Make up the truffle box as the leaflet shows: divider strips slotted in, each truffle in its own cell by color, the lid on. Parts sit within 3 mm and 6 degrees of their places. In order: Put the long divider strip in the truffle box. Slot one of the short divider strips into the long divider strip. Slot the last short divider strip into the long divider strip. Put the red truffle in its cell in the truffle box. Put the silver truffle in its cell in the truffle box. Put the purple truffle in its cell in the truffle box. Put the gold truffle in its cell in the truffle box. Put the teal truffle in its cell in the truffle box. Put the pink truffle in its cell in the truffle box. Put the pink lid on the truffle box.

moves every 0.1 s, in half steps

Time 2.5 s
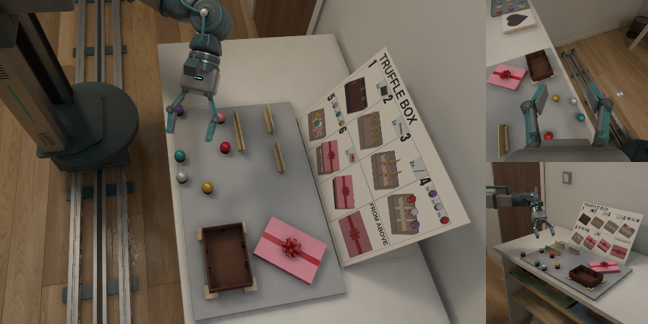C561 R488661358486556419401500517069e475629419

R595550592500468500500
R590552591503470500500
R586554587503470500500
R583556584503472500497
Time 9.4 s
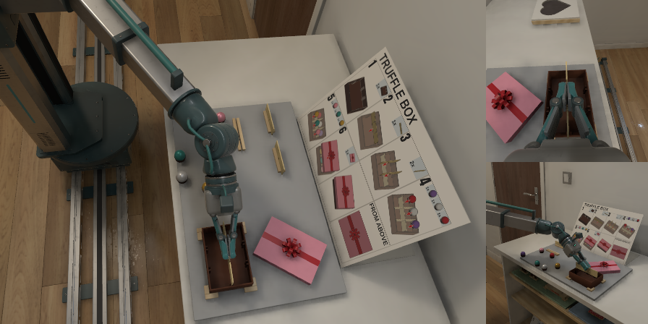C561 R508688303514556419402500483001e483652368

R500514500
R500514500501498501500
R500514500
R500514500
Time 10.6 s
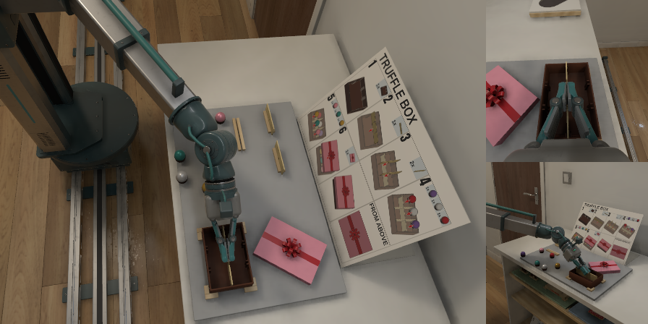C561 R508695303515557419402500482001e483658368

R500514500
R500514500
R500514500
R500512500
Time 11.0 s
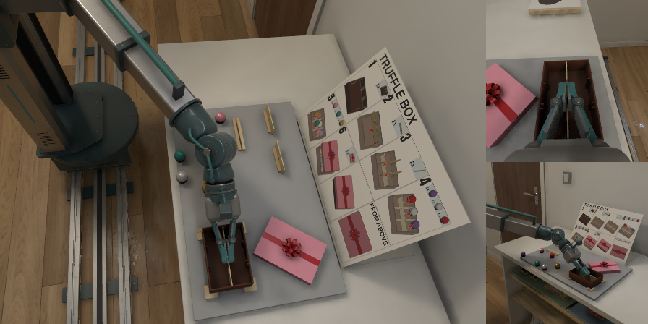C561 R508697303515557419402500482001e483660368

hold
hold
hold
R500502500500500500514
R500502500500500500505
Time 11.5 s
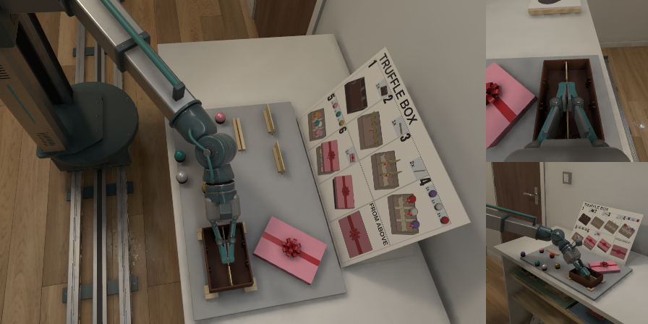C561 R508698303515557419402500482001e483661368

hold
hold
hold
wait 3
R500486500
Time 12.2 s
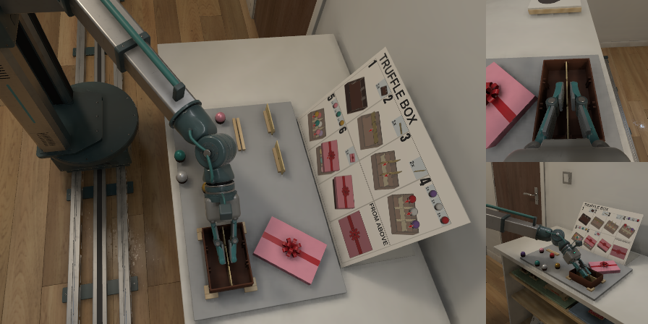C561 R508698303515557419402500482011e483661368

R500470500
R503440505
R507418517500500500504
R521412545
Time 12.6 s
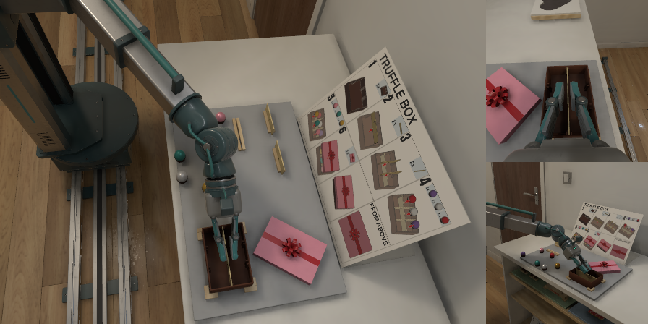C561 R509690304515557419402500482012e483654368

R534422579500500500507
R549444605
R555464619500500500504
R557482626
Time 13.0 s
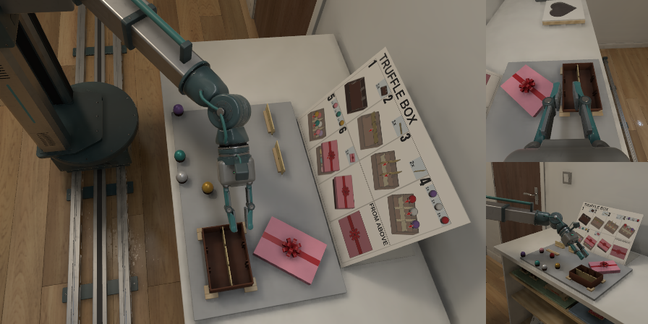C561 R515680319515557419402500482023e488645381

R559490627499500499503
R559496630
R559498630499500499504
R560502628
